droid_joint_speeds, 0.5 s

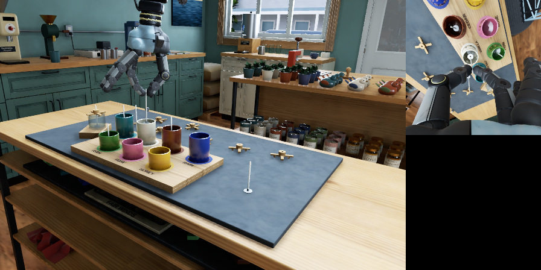R joints 47 44 63 113 138 -58 68, 626 10 197, -10 5 -99, -85 51 11, 0, tips 0 -15 176, 30 112 167, 0 8 178, -30 112 167. Torso joints 574. Camera -6 -642 365, 77 54 -32, 58 -81 3

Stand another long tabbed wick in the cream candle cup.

[-0.10, 0.11, -0.15, 0.03, -0.13, 0.14, 0.08, 1.00, 0.000, 0.000, 0.000, 0.000, 0.000, 0.000, 0.000, 0.000, 0.000, 0.000, 0.000, 0.000, 0.000]
